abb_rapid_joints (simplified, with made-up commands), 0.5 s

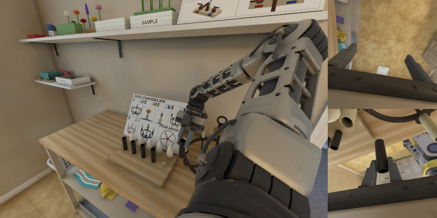R joints 25 128 -65 103 -25 66 58, 214 -490 1047, 11 49 -87, -98 21 -1, 24. L joints 149 14 -119 75 -34 98 -130, 398 66 1327, 0 0 -100, 0 100 0, 110. Torso joints 478. Base. Head -62 24. Camera 83 -82 1385, 43 -81 -41, -88 -47 0
T_ROB_R: MoveAbsJ [24.9,128.1,-65.4,103.1,-25.2,65.8,58.1], v10, fine, tool0;
T_ROB_R: g_MoveTo 24.3;
T_ROB_L: MoveAbsJ [149.2,13.9,-119.1,75.3,-33.6,98.3,-129.7], v10, fine, tool0;
T_ROB_L: g_MoveTo 110.0;
Set_torso [477.6];
Set_base [0.0,0.0,0.0];
Set_head [-62.0,24.0];

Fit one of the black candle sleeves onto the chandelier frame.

T_ROB_R: MoveAbsJ [29.5,135.9,-61.5,109.3,-40.7,87.3,26.2], v300, fine, tool0;
T_ROB_R: g_MoveTo 20.2;
T_ROB_L: MoveAbsJ [149.2,13.9,-119.1,75.4,-33.6,98.2,-129.7], v10, fine, tool0;
Set_base [0.1,0.0,0.0];
